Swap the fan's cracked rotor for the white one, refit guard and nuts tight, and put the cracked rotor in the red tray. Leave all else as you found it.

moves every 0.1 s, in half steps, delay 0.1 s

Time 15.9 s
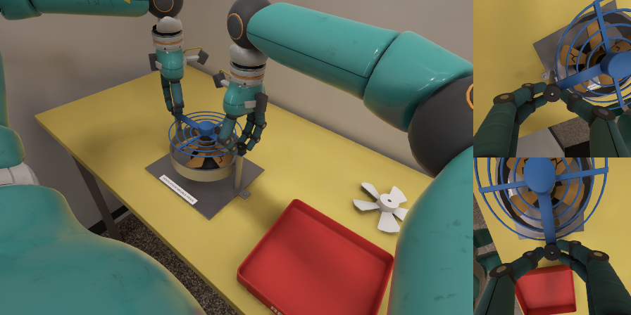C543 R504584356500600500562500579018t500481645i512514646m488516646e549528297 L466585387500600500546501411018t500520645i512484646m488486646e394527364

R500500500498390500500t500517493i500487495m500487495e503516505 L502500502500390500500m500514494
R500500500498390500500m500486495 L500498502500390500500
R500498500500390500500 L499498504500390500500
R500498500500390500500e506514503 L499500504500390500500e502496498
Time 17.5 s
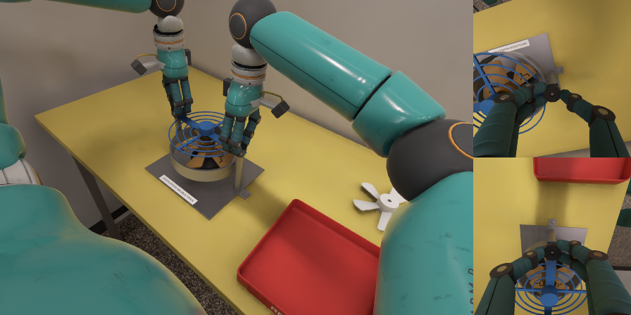C543 R504584356500600499464499407017t500481645i512514646m488516647e552541301 L466585388500600500430500571017t500520645i512484646m488486646e398517358

R498498500502388500500 L498498498498388500500
R498500500500416500500e498500502 L498498498498416498500
R498500500500458500500 L499498496500460498500
L499498496500490500500
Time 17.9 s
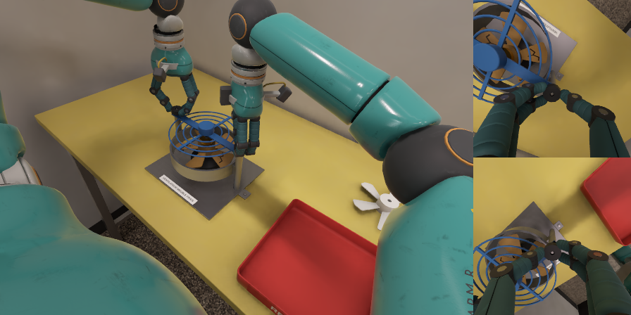C543 R504584357500600500529500404017t500481645i512514646m488516647e552542301 L466585388500600500401500513017t500520645i512484646m488486646e400513355

hold
hold
L500500500500500500500
hold
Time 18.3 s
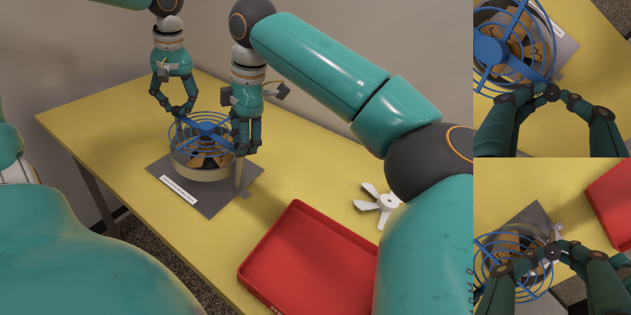C543 R504584357500600500534500406017t500481645i512514646m488516647e552542301 L466585388500600500400500508017t500520645i512484646m488486646e400512355

hold
hold
R498498498500502500500t500513495i500490496m500490496 L501498496500504500500t500487496i500509497m500509497
R498498498500508500500t500502499i500498499m500498499 L501498496500508500500t500498500i500502500m500502500
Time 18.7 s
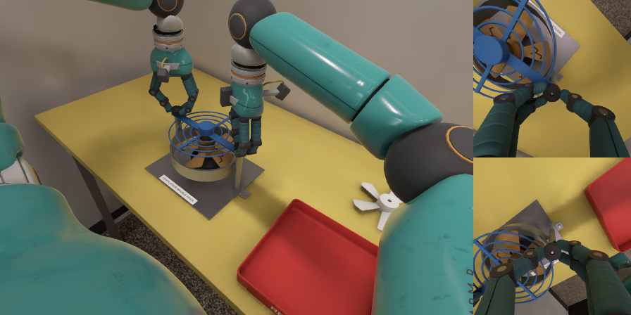C543 R504584357500600500534500406017t500481645i512514646m488516646e552542301 L466585388500600500400500509017t500520645i512484646m488486646e400512355

R498500498500520500500t500499500i500501500m500501500 L501498496500520500500t500501500i500499500m500499500
R500500498500538500500t500498500i500502500m500502500 L500500498500538500500t500502500i500497500m500498500
R500500498500566500500t500497500i500504500m500503500 L500500498500566500500t500503499i500496499m500496499
R500500500500590500500t500494500i500509500m500507500e500492498 L500500500500590500500t500505500i500493500m500491500
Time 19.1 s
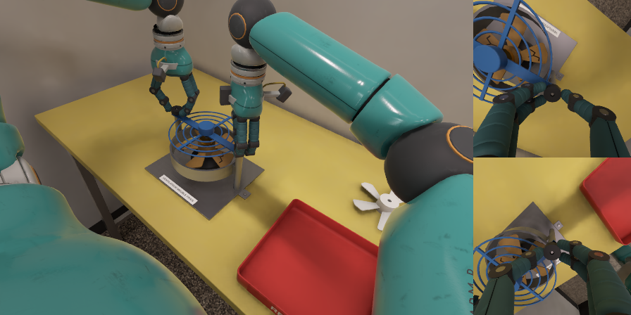C543 R504584356500600500512500401022t500478645i512516647m488518647e552542301 L466585387500600500405500531022t500523646i512482646m488484647e399514357

R500500500500602500500t500493500i500511500m500507500 L500500500500602502500t500505500m500491500
R500500500500604500500t500495500i500507500e498486498 L500500500502602502500t500502500
R500500500500604500500t500499500i500503500 L500500500502604500500i500497500m500497500
R502498500500604500500t500501500 L500500500500602500500
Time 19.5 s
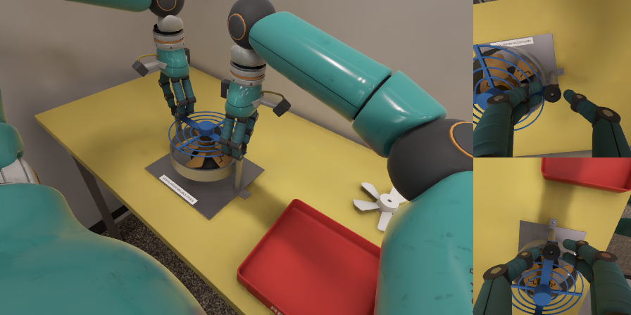C543 R504584356500600500440500420037t500472645i512526647m488525647e552539300 L466585387500600500452500588034t500527645i512476646m488475646e397518360

R500498500500604500500e501490496 L500502502500604502500
R500500500500604500500t500501500 L500500500500604502500
R500500500500604500500e499486496 L500500500500602500500
R500500500500604500500 L500500500502602500500
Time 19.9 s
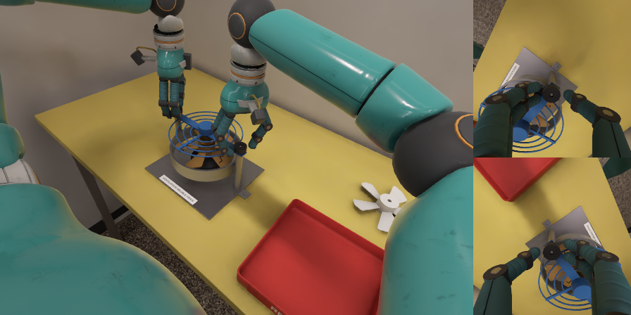C543 R504584356500600500401500486036t500473645i512526647m488525647e552537299 L466585387500600500528500596035t500526645i512475646m488475646e396521361

R500500500500604500500e499486496 L498500500502604500500
R500500500500604500500 L500500500500604500500
R500500500500604500500e497484495 L500500500500604500500
R500500500500604500500 L500500500502604500500
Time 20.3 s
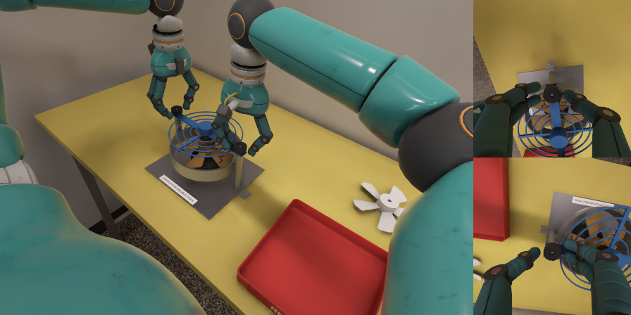C543 R504584356500600500421500561036t500473645i512526647m488525647e551534299 L466585387500600500588500548035t500526645i512475646m488475646e396524363

R502498500500604500500 L500500500502604500500
R500498500500602500500e497482493 L500500500500602502500
R500500500500604500500 L500500500500604502500
R500500500500604500500 L500500500500604500500
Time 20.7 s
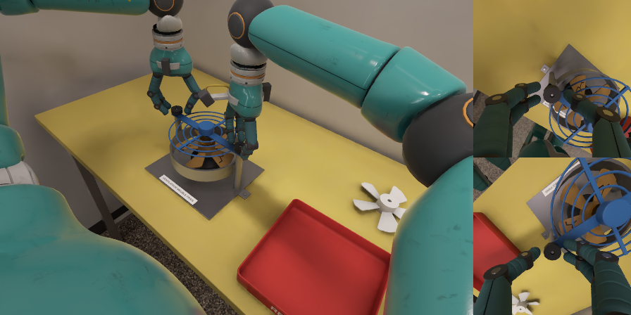C543 R504584356500600500487500599036t500473645i512526647m488525647e550530298 L466585387500600500596500471035t500526645i512475646m488475646e395525363

R500502500500604500500e497482492 L500500500500602500500
R500500500500604500500 L500500500502602500500
R500498500502604500500 L500500500502604500500e497512506
R500500500500602500500 L498500500500604502500
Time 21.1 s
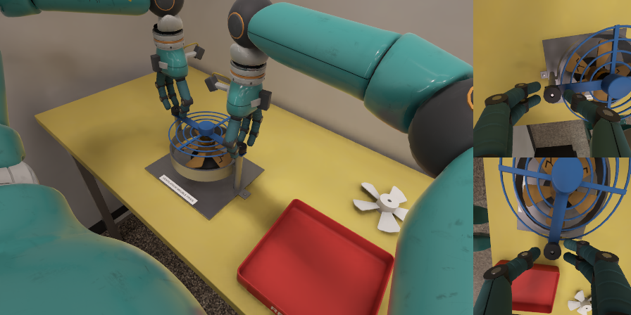C543 R504584356500600500562500579036t500473645i512526647m488525647e549527296 L466585387500600500547500412035t500526645i512475646m488475646e395526364

R500500500500604500500e491478493 L500500500500604502500
R500500500500596500500 L500500500500596500500
R500498500500560500500 L500500500500560500500
hold
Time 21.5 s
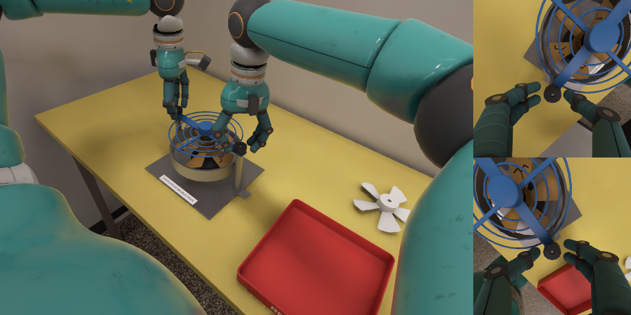C543 R504584356500600500598500519036t500473645i512526647m488525647e548523295 L466585387500600500477500403035t500526645i512475646m488475646e395527365

hold
hold
Rt500504500i500495500m500496500 Lt500496500i500503500m500504500
Rt500505500m500495500 Lt500495500i500504500m500505500
Rt500505500i500495500m500495500
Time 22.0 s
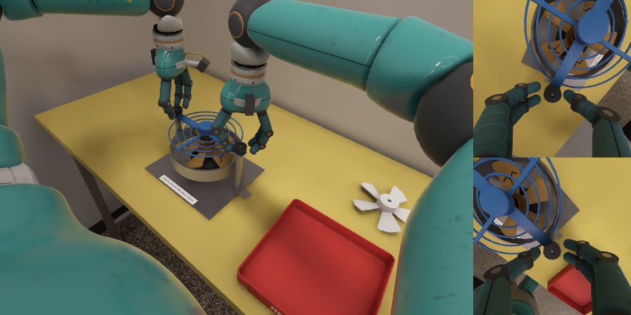C543 R504584356500600500599500515032t500475645i512524647m488524647e548523295 L466585387500600500474500404032t500525645i512476646m488476646e395527365

Rt500505500i500495500m500495500 Lt500495500i500504500m500505500
Rt500505500i500495500m500495500 Lt500501500i500504500m500505500
Rt500502500i500495500m500495500 Lt500501500m500505500
Rt500499500i500495500m500495500 Li500504501m500505500
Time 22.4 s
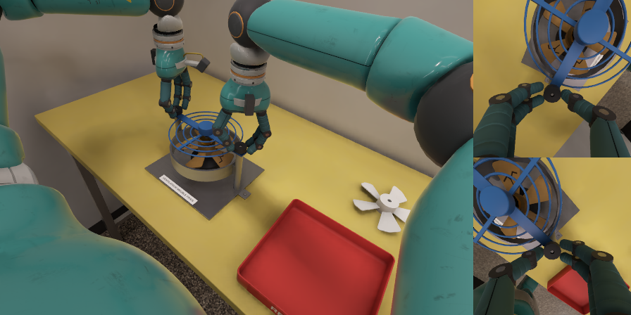C543 R504584356500600500599500515021t500480646i512518647m488518647e548523295 L466585387500600500474500404024t500522646i512480646m488482646e395527365

Ri500499500m500498500 Li500504501m500505500
Rt500509497i500494498m500495498 Li500504500m500505500
Rt500518493i500489495m500490495 Li500506500m500499500
Rt500524489i500484493m500485493 Lt500499499i500502499m500501499
R500500500t500522491 Lt500491497i500507497m500507497
Lt500484494i500511495m500513495
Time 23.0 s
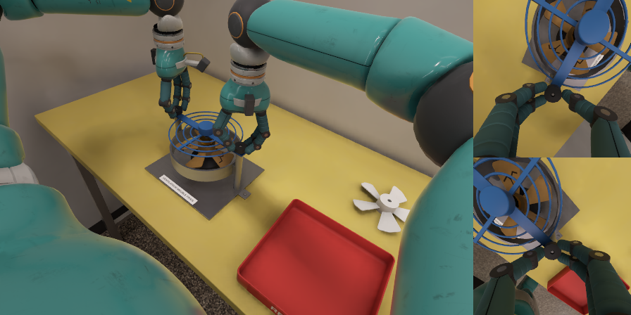C543 R504584356500600500599500515016t500482645i512515646m488515646e548523295 L466585388500600500474500404021t500523645i512484647m488485646e395527365

Lt500487496i500510496m500511496
R502500500500494500500 L500500500500496500500t500486496i500512496m500512496
R502500500500466500500 L500500500500466500500
R500500500500434500500e504508503 L500500498500432498500t500487495
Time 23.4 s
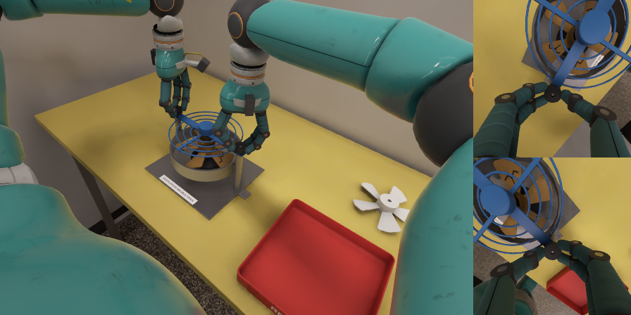C543 R504584356500600500597500526016t500482645i512515646m488515646e548524296 L466585388500600500484500401018t500521645i512485647m488487646e395527365

R500500500500410500500 L500500498500408498500
R500500500500396500500 L500500500498396500500t500485494i500513495m500512495
R500500500500390500500e507518505 L502500500498392500500t500484494m500513495
R500500500500390500500 L502500500500392498500i500514494m500514494
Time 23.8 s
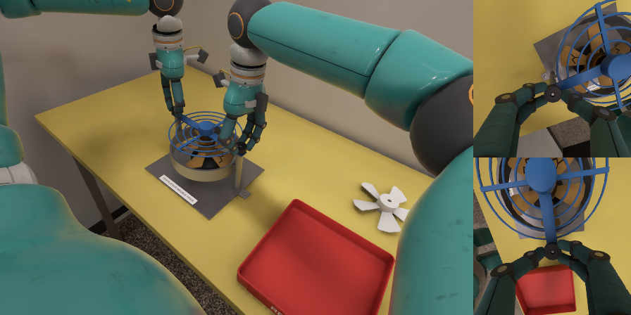C543 R504584356500600500553500585016t500482645i512516646m488515646e550528297 L466585387500600500556500417018t500521645i512485647m488486646e395526364

R500500500500390500500 L502500500500390498500t500483493i500515494m500515494e500500500
R500500500500390500500 L502500500500390500500t500481492i500517493m500516493
R500500500500390500500e506514503 L502500500500390500500
R498500500500390500500 L502500502500390498500
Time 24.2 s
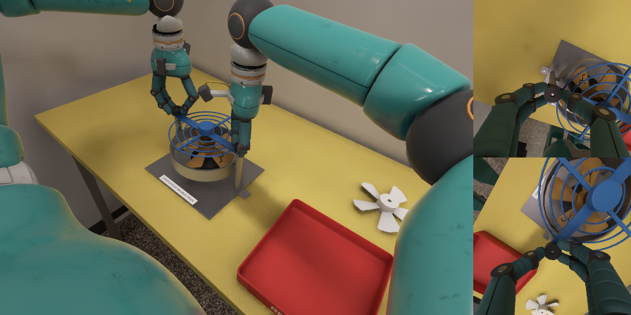C543 R504584356500600500473500596016t500482645i512516646m488515646e551532298 L466585387499600500599501486017t500520645i512485646m488487646e395525363

R498500500498388500500 L502498502500390498500
R498500500498390500500e499514506 L502498502500390498500
R498500500500390500500 L502500502500388498500
R498500500500390500500 L502500502500390498500
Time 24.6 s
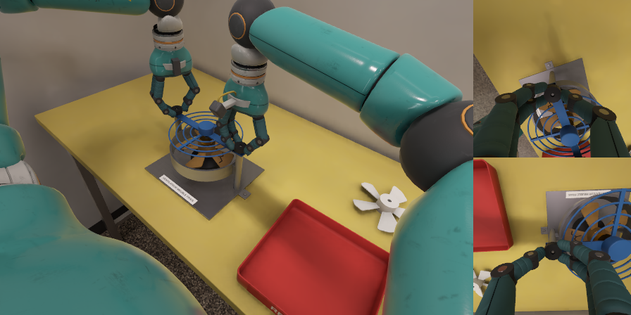C543 R505584356500600500410500545016t500482645i512516646m488515646e552535299 L466585387500600500577500564017t500520645i512485646m488487646e396523362

R498500500498388500500e499512504 L502498502500390498500
R498500500498388500500 L499498504500388498500
R498500498500390500500 L499500504500390498500e503492496
R498500498500390500500 L500500502500390500500
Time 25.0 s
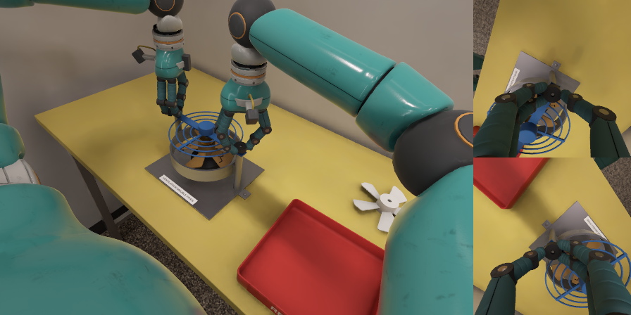C543 R505584357500600500404500473016t500482645i512516646m488515646e552537300 L466585387500600500514500599017t500520645i512485646m488487646e396521361

R498500498498390500500e500510502 L500498502500390500500
R498500498498390500500 L500498502500390498500
R498500498500390500500 L500500502500390498500
R501500496500390500500e502506502 L500500502498390500500
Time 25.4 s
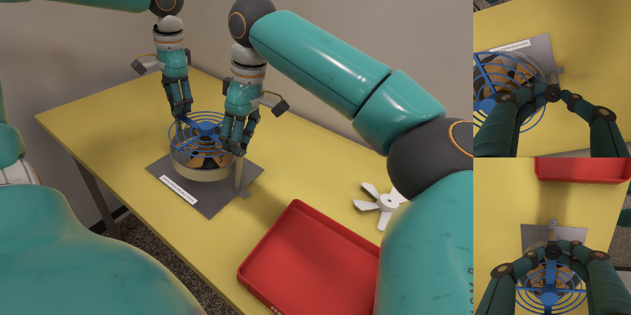C543 R504584357500600500456500410016t500482645i512516646m488515646e552540300 L466585387500600500436500577017t500520645i512485646m488487646e397518359

R501500496500390500500 L500498500498390500500
R500500498500398500500 L500498500500398500500
R500500498500436500500 L500498500500438500500
L500498500500478500500
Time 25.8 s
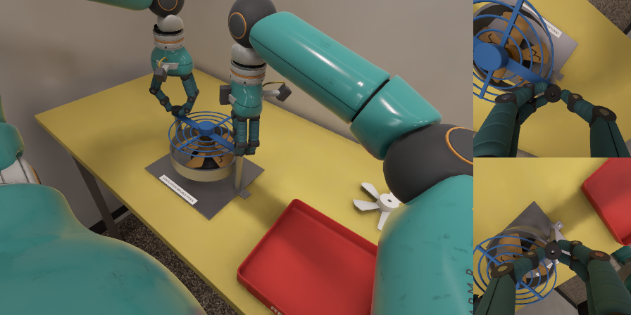C543 R504584357500600501530501405016t500482645i512516646m488515646e552542301 L466585387500600500401500511017t500521645i512485646m488487646e400513356

R500500498498496498500
hold
hold
hold
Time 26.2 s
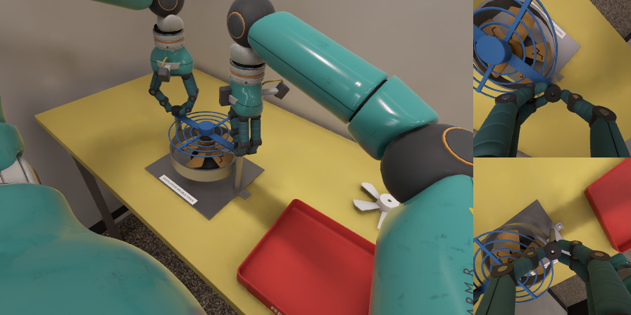C543 R504584357500600500535500406016t500482645i512516646m488515646e552543301 L466585387500600500400500507017t500521645i512485646m488487646e400512355

hold
L500498498
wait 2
R502500498500504500500t500511496i500492497m500493498 L500498498500502500500t500490497i500509497m500508497
R502500498500508500500t500501500i500499500m500499500 L500498498500506500500t500500501i500501500m500501500
R502500498500522500500t500499500i500502500m500501500e503492496 L500498500502520500500t500501500i500499500m500499500
R502500498500538500500t500498500i500503500m500503500 L500498500502538500500t500502500i500497500m500497500
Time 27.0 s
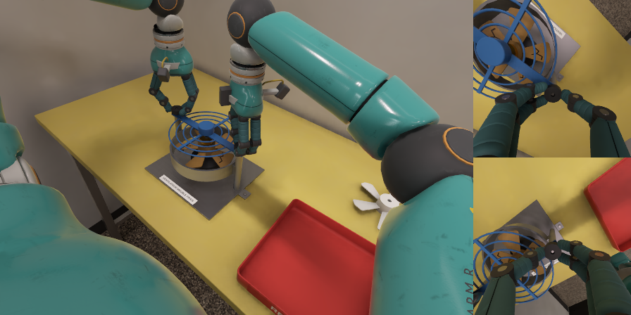C543 R504584356500600500530500405019t500480646i512516646m488516646e552542301 L466585387500600500401500511020t500522646i512484647m488486647e400512355

R502500500500566500500t500497500i500504500m500504500 L500500500500566500500t500503499i500496499m500496499
R500500500500592500500t500494499i500508500m500508500 L500500500500590502500t500506500i500491500m500489500
R500500500500602500500t500494499e501488496 L498500500502600502500t500506500i500492500
R500500500500602500500t500496500 L500500500500602500500t500502500e487526518
